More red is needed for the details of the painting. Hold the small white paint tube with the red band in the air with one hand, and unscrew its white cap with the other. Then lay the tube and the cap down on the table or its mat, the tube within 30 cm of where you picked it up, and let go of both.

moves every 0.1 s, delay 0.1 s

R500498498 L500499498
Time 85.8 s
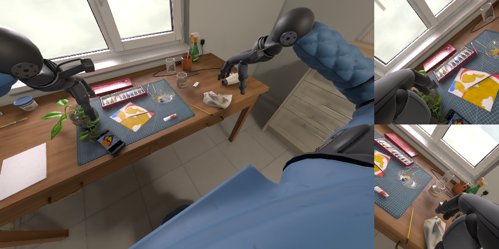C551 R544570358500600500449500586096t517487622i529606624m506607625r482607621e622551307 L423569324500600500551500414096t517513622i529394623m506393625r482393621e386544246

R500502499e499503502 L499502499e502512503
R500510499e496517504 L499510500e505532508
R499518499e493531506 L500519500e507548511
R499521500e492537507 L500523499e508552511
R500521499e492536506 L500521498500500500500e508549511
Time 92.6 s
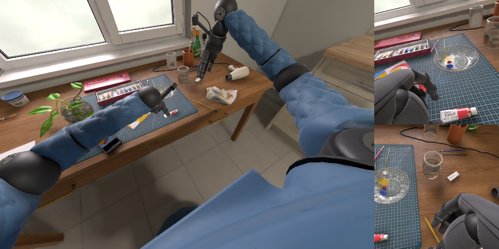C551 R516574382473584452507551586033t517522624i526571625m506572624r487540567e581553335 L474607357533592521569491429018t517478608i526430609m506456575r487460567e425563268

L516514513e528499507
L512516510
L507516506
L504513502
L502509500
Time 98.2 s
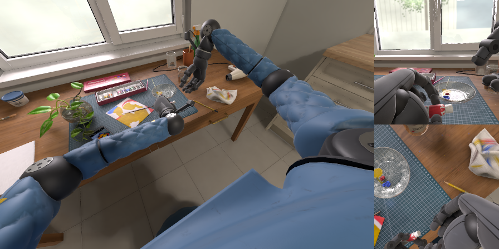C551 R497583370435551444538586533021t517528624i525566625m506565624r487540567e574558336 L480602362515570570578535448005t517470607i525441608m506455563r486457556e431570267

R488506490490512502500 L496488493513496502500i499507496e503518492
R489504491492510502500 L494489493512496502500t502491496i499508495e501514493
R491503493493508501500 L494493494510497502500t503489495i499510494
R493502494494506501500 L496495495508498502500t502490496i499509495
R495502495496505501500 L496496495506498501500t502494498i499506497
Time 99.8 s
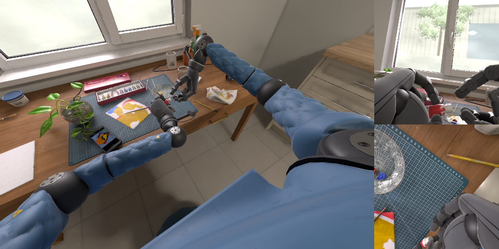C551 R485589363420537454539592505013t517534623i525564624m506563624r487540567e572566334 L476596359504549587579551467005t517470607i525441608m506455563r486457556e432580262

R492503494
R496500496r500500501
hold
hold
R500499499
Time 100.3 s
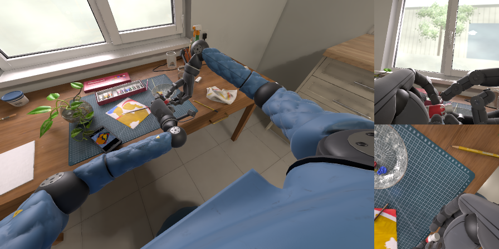C551 R482591361419537454539592505016t517530624i525563625m506563625r487540567e571567334 L476596359504549587579551467005t517470607i525441608m506455563r486457556e432580262

hold
Rt500506500i499493500m500495500
hold
Rt500506500i499493500m500494500
Rt500505500i499493499m500494500
Rt500504499i500496499m500498499
Rt501515494i499492496m500494496r500500498
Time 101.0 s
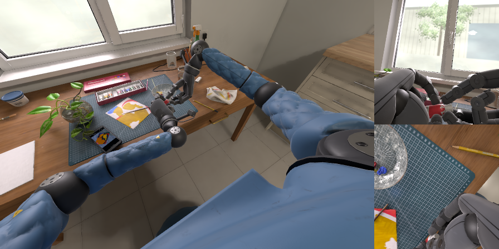C551 R482591361419537454539592505005t517535624i524556626m506557626r487540567e571567334 L476596359504549587579551467005t517470607i525441608m506455563r486457556e432580262

Rt503525489i499488494m500490493r500500497
Rt504527488i499487494m500488493r500500497
R500498499502500501500t503525489m500486493r500500497 L500498499499500499500
R500498499505498503500t502517494i499493498m500488495r500500497 L500498499498501498500t503492497i499507496
R500498498510495506500t501515494i500496498r500500497 L500498499496502497500t504490497i499509496m500500501
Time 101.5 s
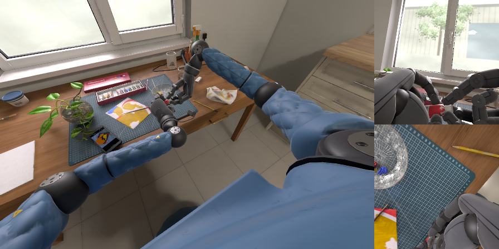C551 R482591361419537454539592506000t518540623i524551623m506559625r487540563e571567334 L476596359505550586579551466005t517470607i525441608m506455563r486457556e432580262

R500498498517493509500i500497499m500487494r500500497 L499498499493503496500t504489496i499510495
R500498498524490513500t500515494r500500497 L499498499490505495500t504487495i499511494
R500499498531486517500 L499498499487506493500t505486494i499513493
R500498498535484520500i500494497m500488494r500501498e532509484 L499498499486506492500t505485493e488489502
R501498498536484521500t499517493i499493497m500487493 L499498499486507492500t505487494i499511494e486481505
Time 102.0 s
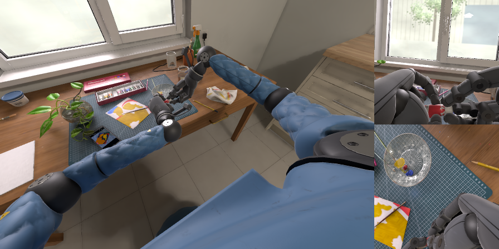C551 R482591361419537454515588545000t519540623i524553624m506558625r487540559e581571330 L476596359516562577580537453004t516469607i525441608m506455564r486457556e428579262

R501498498536484520500t499520491i499492497m500485492r500501499 L499497499485507491500t505486493i499512493e486477506
R501499498536483520500t500522490i499492497m500484492r500501499 L499498499485507491500t505485493i499513493e487477506
R501499498534484519500r500501499 L499498500486506493500t504485493e489478506
R501500498529487517500r500501499 L499498499488505494500e492480505
R500499498526488515500 L499497499489505494500e493482503
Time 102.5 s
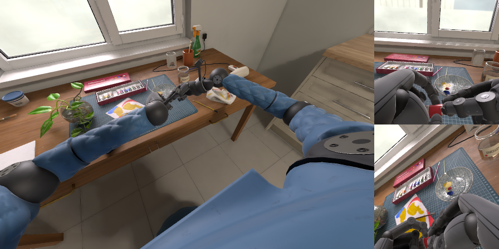C551 R482591361420537454467537587000t518540623i524551624m506558625r487542557e595576320 L477597359535576555577510437004t517469607i525441608m506455564r486457556e421567265

R499499498526488515500e490530484 L498497499489505494500
R500500499526488515500e477544478 L499498499489505494500
R500500499526488515500e465549476 L499498499490505494500
R500499499527487515500e453546477 L499498499490506493500e499489503
R500500499529486516500e444538482 L499498499488506493500e500484504
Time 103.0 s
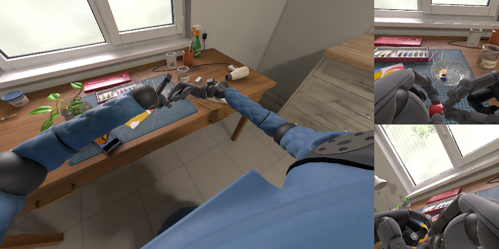C551 R483591361419537454445480581000t518540623i524550623m506558625r486543556e589594310 L477597358548581534571487431004t518469607i525441608m506455564r486457556e419561266

R500500499528487516500t500522490i500495498m500483491e448523492 L499498499489506494500e502483505
R500500498525488514500 L500498498490505494500e502485504
R500499498520490511500 L500497498492504496500e503487504
R499498499513493507500t500522490m500485492 L500497498495503497500
R499499499507496504500t500511496i500497499m500492496 Le501495501
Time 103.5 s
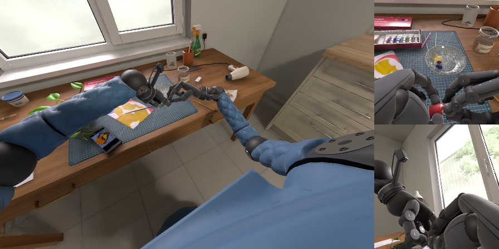C551 R483592361419537454443433547000t518540623i524550623m506558625r486543556e568605305 L477597358560579513562466429004t519469607i525441608m506455564r486457556e419553268

Rt501500500i500501500m500499500
Rt500499500m500501500
Rt500499500i500502500
Rt500499499i500502500m500501499
Rt500498499i500503500m500502499 L500498498
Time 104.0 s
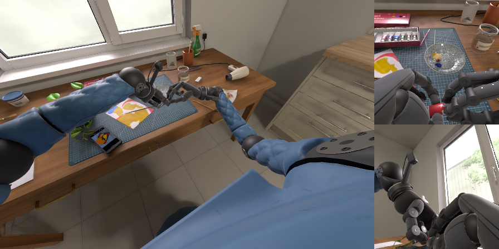C551 R483592361419536454444428541003t518537623i524552623m506561626r486543556e565604306 L477597358561578511560463429004t519469607i525441608m506455564r486457556e419551268

Rt500493500i501511501m500505499r500499504
Rt499493501i501513501m500505500r500499505
Ri501512501m500502500r500500506
Ri501506501m500499500r500499505 Lt502489496i499510495m500500499
R499497498498500499500i500499500m500498500r500499505 Lt502494498i500506497
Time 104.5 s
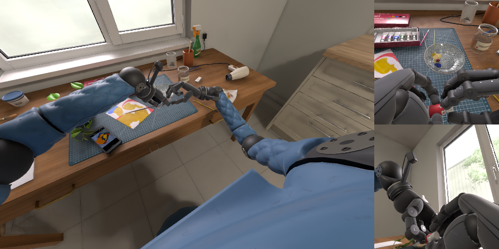C551 R483592361419537454444428541018t517531623i525565624m506566625r487542561e565604306 L478596358561578511560463429004t518469607i525441608m506455564r486457556e419551268

R499497498496502497500 L499499498502499501500
R500498498490505494500 L499499498504498503500
R500499498483507490500 L500499498507497504500
R500498499478510487500i500499500e528495499 L500498498510496505500
R499497499473513485500e545481508 L500499498511494506500
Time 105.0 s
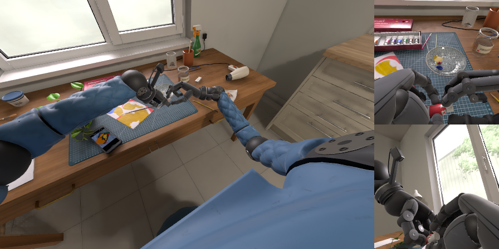C551 R483592361420537454441441555018t517530623i525564624m506564625r487541566e570605305 L477596358558580518563470429005t518469607i525441609m506455563r486457556e418551268

R499497498470514484500e554465518 L501498498512494507500
R500498498472513485500e547454525 L501498498512495506500
R499498499474512485500e535449527 L499499498511495506500
R499497499474512486500 L499500498510495506500
R500497499474512486500 L501499498510495506500
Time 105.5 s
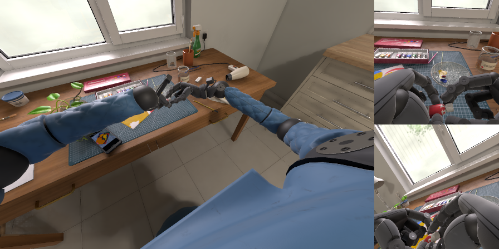C551 R482592361420537453448496585017t517530623i525564624m506564625r487541566e594585315 L477596358545580540573494432005t518469607i525441609m506455563r486457556e417552267

R500498499474512486500 L501498498511495505500e506515499
R500498500472514484500 L500499498512495506500e507521498
R500498500468515481500 L500500498513494507500t501493497e510524498
R500498500465516480500 L501499499514494508500t501491496i499508495e512525498
R499498499464517480500 L501499498515493508500t502490495i499510494m500500501e514525497
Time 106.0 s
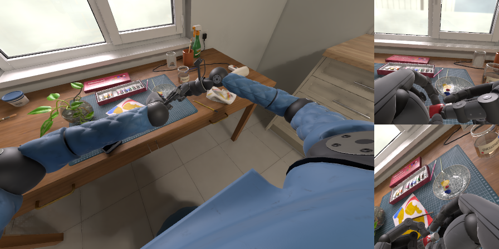C551 R482591361419537454478554581017t517530623i525564624m506564625r487541566e594573323 L476596359530574561579517440005t518469607i525441609m506455563r486457556e420561267

R498498499464517480500 L500499498515493508500t502488495i499511494e516524496
R499497499464516480500 L500499498515493508500t503487494i499512493e517523495
R499498499467515481500 L500499498514494508500t503486494i499513493e516522495
R499499499473512484500 L501499498512495506500e515521495
R499499499480508489500e479490509 L500498499509496504500t503488495i499512494e512517495
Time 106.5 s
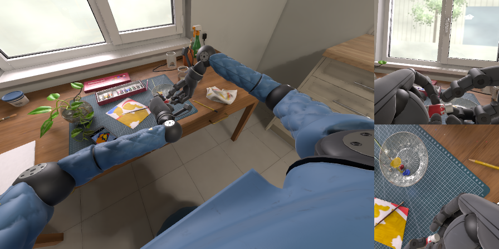C551 R482591362419537455529593523017t517530623i525564624m506564625r487541566e575566333 L476596359510556582580545460004t517469606i525441608m506455564r486457556e429576264

R500498499488505493500 L500498499506498503500t503489496i499510495m500500499
R500498498494503496500 L500499498503499502500t503494498i500506497e505506498
hold
Lt502494498
hold
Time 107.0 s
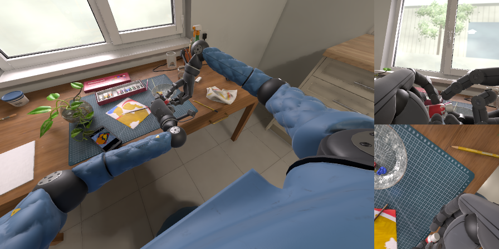C551 R482591361419537454540592505017t517530623i525564624m506564625r487541566e572564335 L476596359505550586579551466005t518469607i525441609m506455563r486457556e432579263

hold
Rt500504500i500496500m500495500 Lt501495498i499505497
hold
Rt500504500i500496500m500495500 Lt502496498i500504498
Rt500504500i500496500m500495500
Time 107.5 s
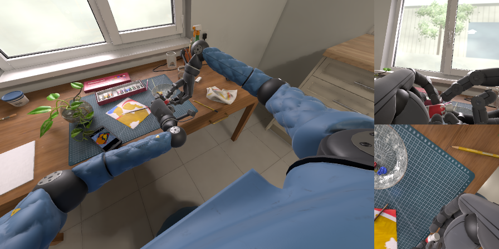C551 R482591361419537454539592505011t517532623i525561624m506560625r487541566e572564335 L476596359505550586579551466005t518470607i525440608m506455563r486457556e432579263

Rt500504500i500496500m500495500 Lt501496499
R500498499t500502500i500496500m500497500
Ri500499500m500498499 L500498499m500500501
Rt501507498i500498499m500496498r500500499 Lt501496499
Rt502514495i500495497m500493496r500500497 Li500503499r500500501
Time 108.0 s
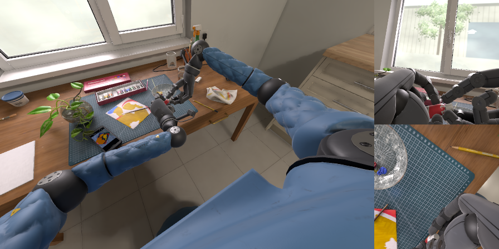C551 R482591362419537454539592505006t517534624i524557625m506556626r487541566e572564335 L476596359505550586579551466006t518470607i525440609m506455563r486457556e432579263

Rt502516494i499493497m500492496
R499498498502500501500r500500497
R499498499505498503500m500492496r500500497 L499498499499501499500
R500498499510495506500t501513496 L500498498496502497500
R500498498516493509500r500500497 L500498498493503496500
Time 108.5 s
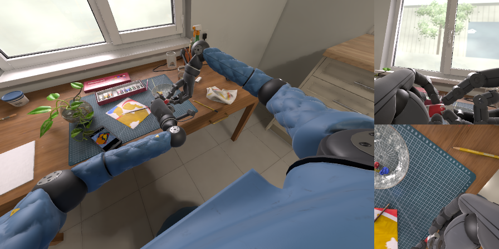C551 R482591362419537454536593511002t517538623i524557624m506556625r487541561e575565334 L476596359507551585579549464005t518469607i525439609m506455564r486457557e431579263

R500499498523490513500 L499498499490504495500
R500498498531486517500i499492497r500501497 L499498499487505493500
R501498498535484520500 L499498499486506492500e488489502
R501498498536484520500 L499498499486507492500e486482505
R500498498536484520500t500513495m500495498r500501499 L499498499485507492500e486478506
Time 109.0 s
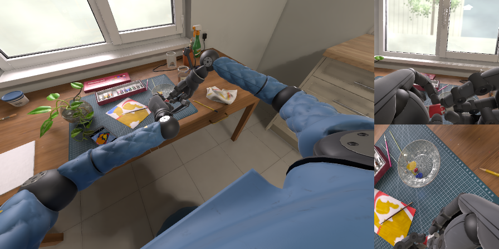C551 R482591361419537454504582557002t517538623i524557624m506554624r487542558e587568329 L476596359520566573580532450005t518469607i525440609m506455564r486457557e426576263

R500499498536484521500 L499498499485507492500t501497499i500505498e487477506
R501498498534485519500 L499498499486506492500e490478505
R500498498530486517500 L499498499488506493500e493481504
R499498498527487515500 L499498499489505494500
R499499498525489514500e491533484 L499499499489505494500e497489503
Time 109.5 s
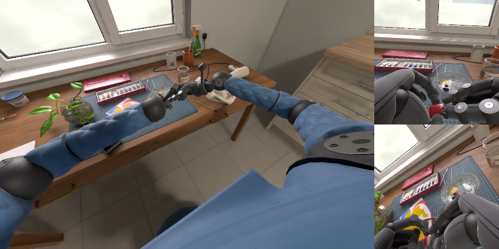C551 R482591361420537454461525588001t517538623i524558624m506553624r486543557e597575320 L477596359538577551576505435006t518470607i525440609m506455564r486457557e419564265

R500499499525489514500e480547478 L499499500490505494500i500504498
R500499499525488515500e468551476 L499499500490505495500e499490503
R500499498528487516500e455549476 L499499499489505494500e500487504
R501499498531486517500e444542480 L499498499488505493500e501485504
R500499498529487516500e447526490 L499498499488505494500e503485505
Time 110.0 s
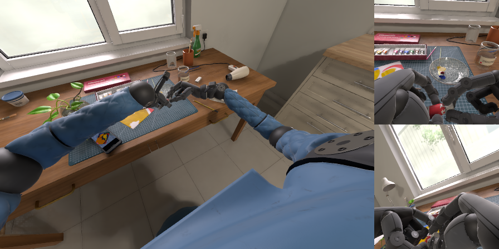C551 R483591361419537454442463572001t517538623i524558624m506553624r486543557e579602306 L477596358553580528568480429006t518470607i525440609m506455564r486457557e418556267

R500499499526489514500 L499498499490505495500e504485505
R500499499520491511500 L499498499492504496500t501495498i500504498
R500498498513494507500 L499498499495503497500e504495502
R500498498507497503500t500506498i500495498m500498499 L499499498497501498500t501496499i500503499
R500498498503498501500t501500500i500499500m500500501
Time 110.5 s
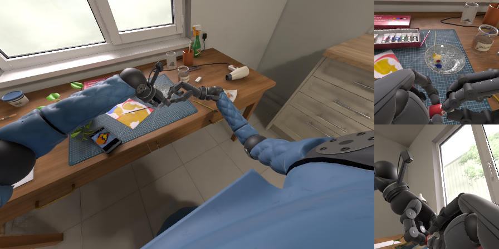C551 R483592361419536454444429542001t517538623i524558624m506554624r486543557e567604307 L477596358561579511560464429006t518470607i525441608m506455564r486457557e419552268

R500499499501499500500t500499500i500501500m500501500
Rt500499500i500502500m500501499
Rt499499500i500502500m500502499
Rt500498500i500503500m500502500
Rt500495500i501505500m500507500r500499504
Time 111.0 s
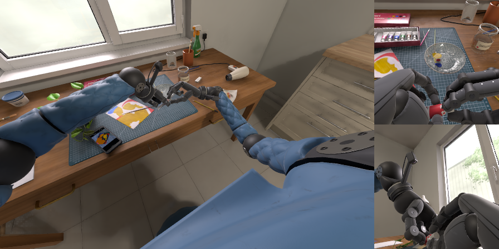C551 R483592361419537454444428541006t517535623i525560625m506557624r486543557e566604307 L477597358561578511560463429006t518470608i525440609m506455564r486457557e419552268

Rm500508500r500498506
Ri500502500r500498507 L500498499
Rm500502500r500499505
R499498498498501499500i500499500m500499500r500500503 L500498498501500500500
R499498498495502497500r500500502 L500498498502499501500
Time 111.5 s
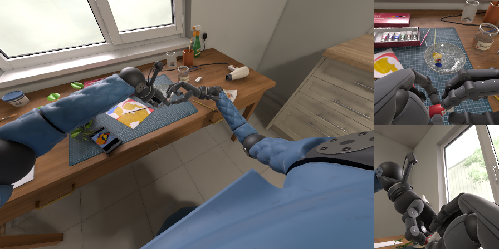C551 R483592361419537454444428541017t517531623i525564625m506565624r487540564e566604307 L477597358561578511560463429006t518470608i525440609m506455564r486457557e419552269

R500499498491505494500 L500499498504498502500
R500499499484508491500r500500501 L500498498507497504500
R500498499477510487500t500499500 L500498498510496506500
R500497499472513484500e541483507 L500498498512495507500
R500497499471514484500e553466518 L500499498512494506500
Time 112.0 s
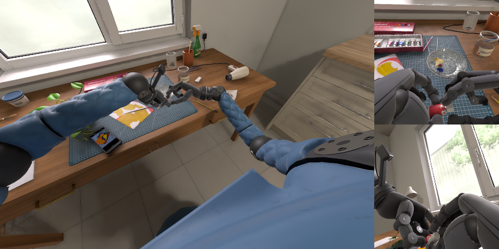C551 R483592361420537453440450563017t517530623i525564624m506564624r487540566e574604305 L477596358555580522565474429006t518470608i525440609m506455564r486457557e418552268

R500498499472513485500e544459522 L500499498511495506500
R500498499474512486500 L500499498511495506500
R499497498475512486500 L500499498511495506500
R499497499474512485500 L500499498511495505500
R500497500473513485500 L501499498511495506500e506514499
